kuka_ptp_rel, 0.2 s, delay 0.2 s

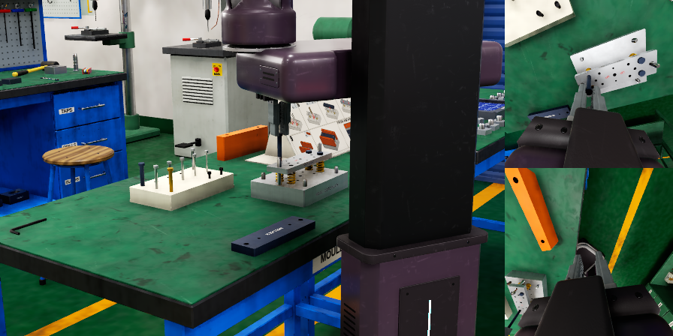R joints 45 34 33 93 1 20 -7, 329 -453 179, 1 0 -100, -63 -78 -1, 26. L joints -31 32 37 97 -1 13 33, 354 10 162, 0 0 -100, 1 -100 0, 14. Torso joints 902. Base. Camera -1123 713 487, 89 -38 -25, -40 -92 -2

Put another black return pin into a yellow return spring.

R: PTP_REL {A1 0.03, A2 -0.02, A3 0.01, A4 0.02, A5 0.02, A6 -0.01, A7 -0.05}
L: PTP_REL {A1 -0.04, A2 1.95, A3 0.39, A4 -1.35, A5 -0.05, A6 -0.99, A7 0.09}
L: GRIP(0.0)
